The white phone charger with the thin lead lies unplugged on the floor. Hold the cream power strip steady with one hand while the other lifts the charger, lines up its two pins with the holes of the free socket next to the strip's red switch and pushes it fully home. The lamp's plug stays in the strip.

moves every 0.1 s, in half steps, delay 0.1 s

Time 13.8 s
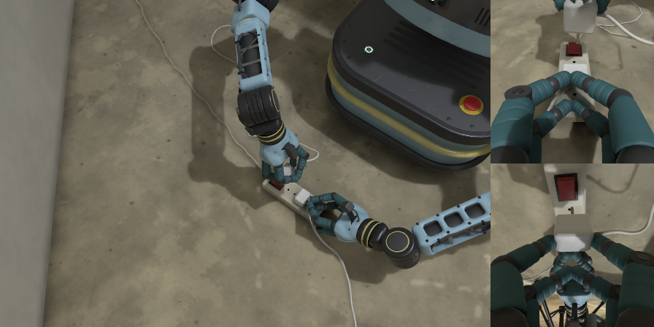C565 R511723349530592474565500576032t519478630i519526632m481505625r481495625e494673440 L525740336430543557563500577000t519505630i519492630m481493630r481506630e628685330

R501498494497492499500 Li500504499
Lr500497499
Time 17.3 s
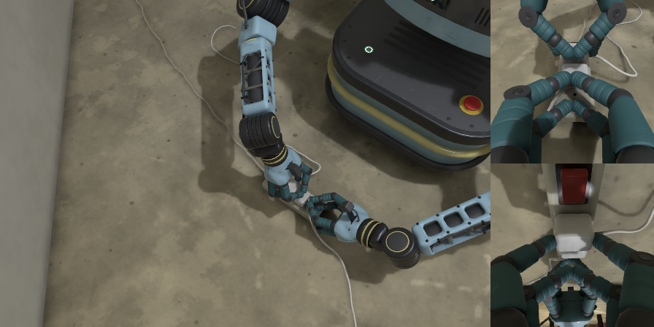C565 R514735345535591478562496579037t519476630i519530632m481507625r481493625e498676433 L525740336430543557563500578000t519505630i519491630m481493630r481507630e628685330

Rt500489500i500509499m500519504r500481504
Rt500490501m500521505r500479505
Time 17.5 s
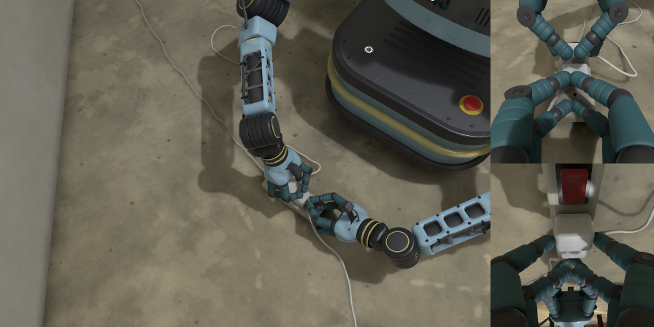C565 R514735345535591478562496579045t519472630i519533632m481512626r481488626e498676433 L525740336430543557563500578000t519505630i519492630m481493630r481507630e628685330

Rt500495501i500501500m500519505r500481505
Ri500497500m500512503r500488503
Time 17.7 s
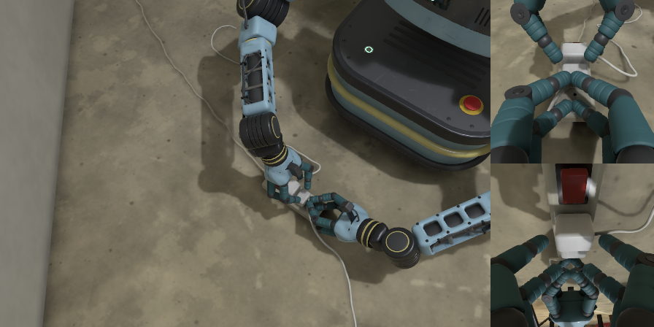C565 R514735345535591478562496579055t519466631i519537631m481526630r481474630e498676433 L525740336430543557563500578000t519505630i519492630m481493630r481507630e628685330

Rm500507501r500493501
Rt500495500i500503500m500509500r500491500 L503506501t500499499
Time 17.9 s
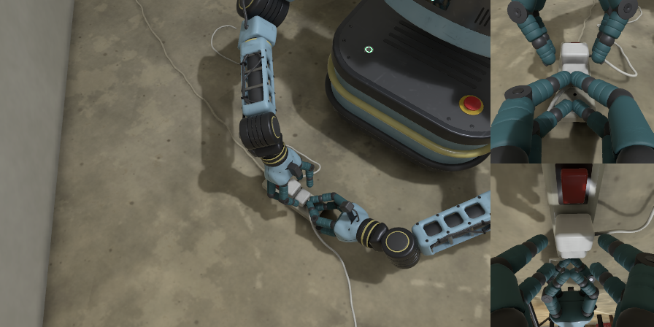C565 R514735345535591478562496579051t519467631i519534631m481531631r481469631e498676433 L525740336430543557563500578000t519505630i519492631m481493630r481507630e628685330

R500494500t500495500 L503502501t500504500i500499499m500497500r500502500
R500484500 L504496499t500513501i500490501m500488501r500512501
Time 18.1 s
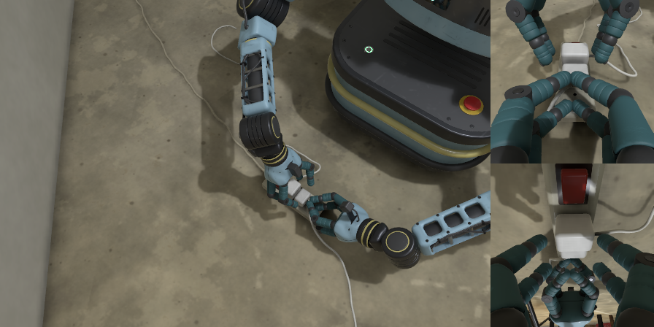C565 R514735345535591478562496579057t519463631i519536631m481535631r481465631e498676433 L525740336430543557563500578000t519506630i519492630m481493630r481506630e628685330

R498468501 L509484496t500519501i500484501m500482501r500518501
R498452504 L516466489m500483501r500518501
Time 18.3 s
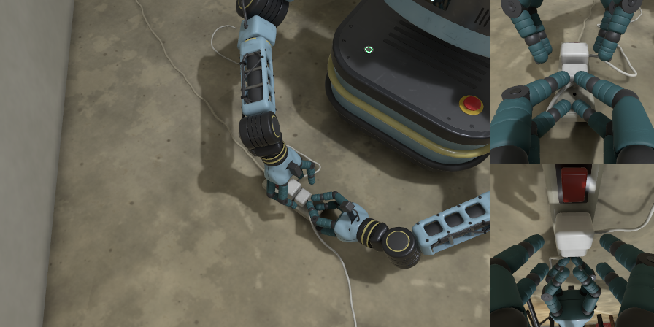C565 R514733345535591478562496579059t519462631i519538631m481537631r481463631e497676434 L525739336430544557563500578016t519516631i519484631m481485630r481515631e629685330

R492434510 L525446480m500490501
R487418516 L534434472t500502500r500504500
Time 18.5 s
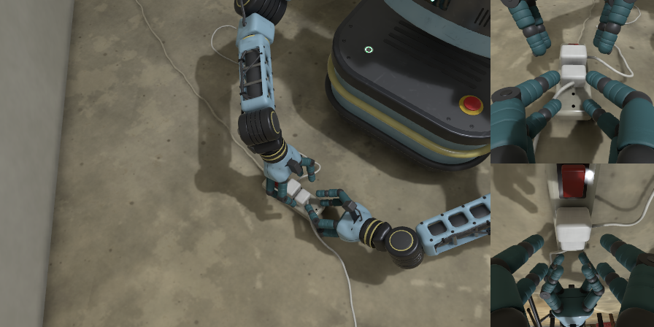C565 R513729346534591477562496579059t519462631i519538631m481537631r481463631e496675434 L527736334430544557563500578030t519524631i519477631m481476631r481524631e632684329

R478408527 L541424467m500499500
R471402535 L542422466m500501500r500499500e557472466
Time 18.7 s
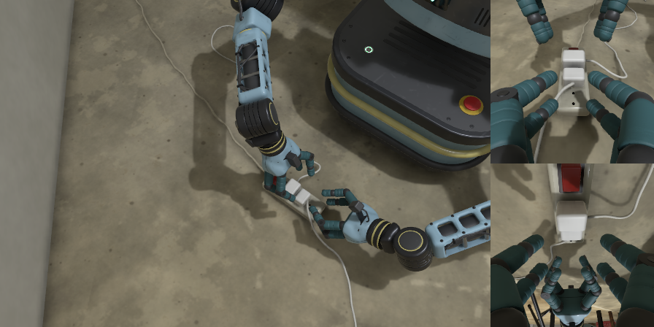C565 R512722347534591477562496578060t519462631i519538631m481537631r481463631e494673436 L530730332430544556563500578032t519524631i519476631m481475631r481525631e637682326

R468408539 L539430468e550472470
R470420538 L532440473t500499500i500501500r500498500e541474474
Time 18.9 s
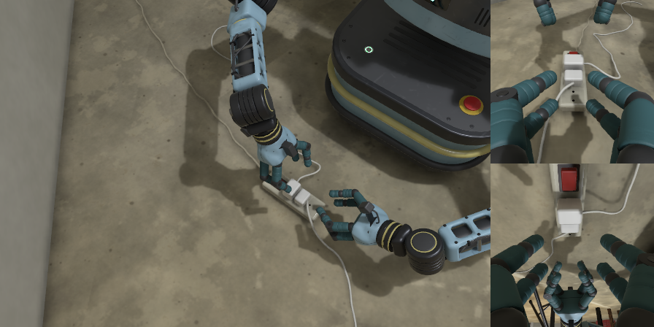C565 R509714350534591477562496578060t519462631i519538631m481537631r481463631e491670439 L533724329430544556563500578032t519524631i519476631m481476631r481524631e641680323

R477440530 L525458480m500501500r500499500
R483458521 L516472489
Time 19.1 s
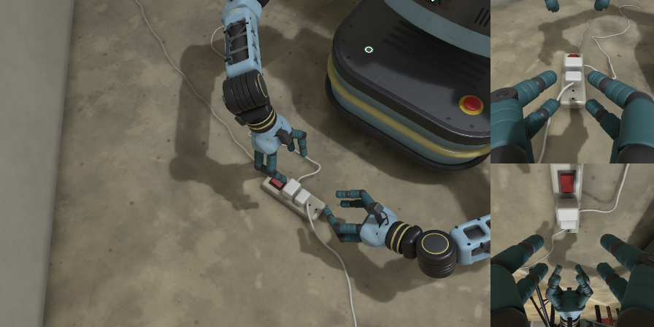C565 R507708353534591477562496578060t519462631i519538631m481537631r481463631e489668441 L536720327430544556563500578031t519523631i519476631m481476631r481523631e644678322

R489476512 L508486494
R495488506 L505494497
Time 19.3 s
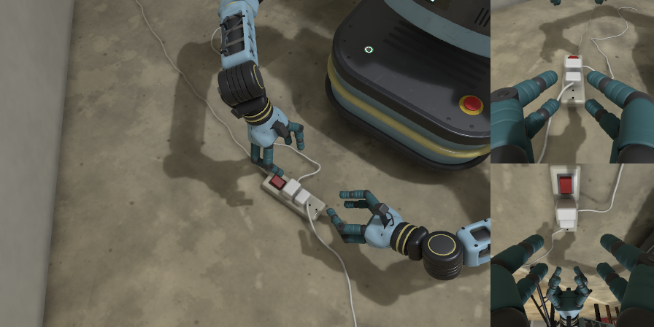C565 R506706354534591477562496579060t519462631i519538631m481537631r481463631e489667442 L536719327430544557563500578030t519523631i519477631m481477631r481523631e645677321

hold
hold
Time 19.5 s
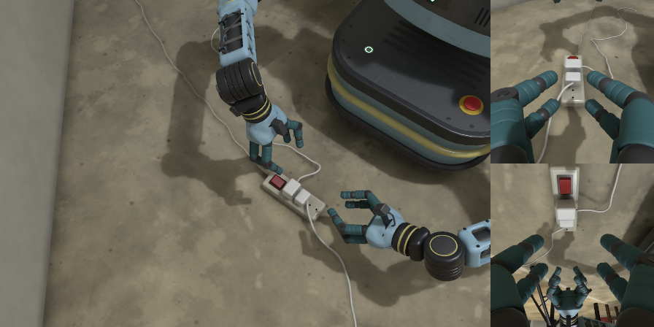C565 R506705355535591478562496579060t519462631i519538631m481537631r481463631e488667443 L537718326430544557563500578030t519523631i519477631m481477631r481523631e645677321

hold
hold
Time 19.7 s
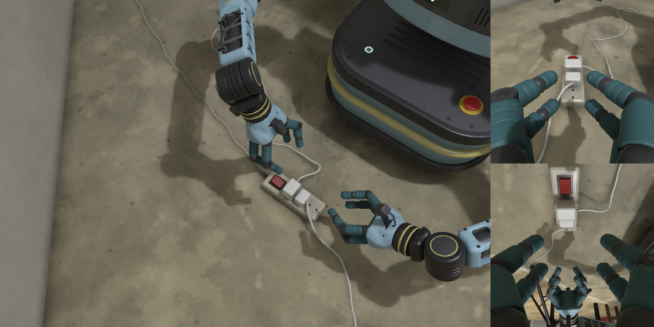C565 R506705355535591478562496579060t519462631i519538631m481537631r481463631e488667443 L537718326430544557563500578030t519523631i519477631m481477631r481523631e645677321

hold
hold
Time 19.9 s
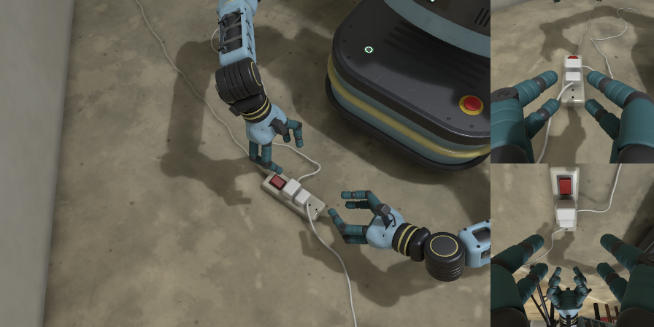C565 R506705355535591478562496579060t519462631i519538631m481537631r481463631e488667442 L537718326430544557563500578030t519523631i519477631m481477631r481523631e645677321

hold
hold
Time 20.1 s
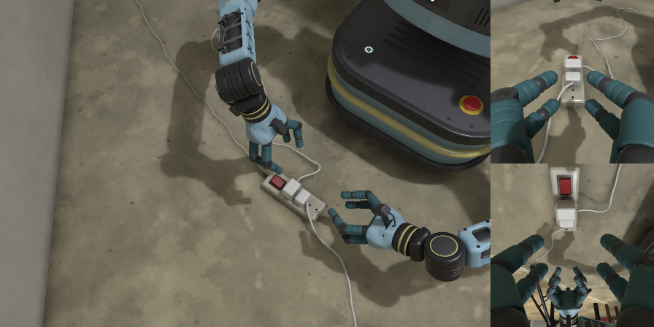C565 R506705355535591478562496579060t519462631i519538631m481537631r481463631e488667442 L537718326430544557563500578030t519523631i519477631m481477631r481523631e645677321

hold
hold
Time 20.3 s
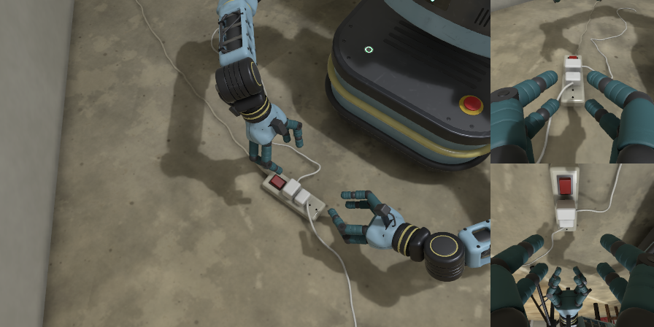C565 R506705355535591478562496579060t519462631i519538631m481537631r481463631e488667442 L537718326430544557563500578030t519523631i519477631m481477631r481523631e645677321

done
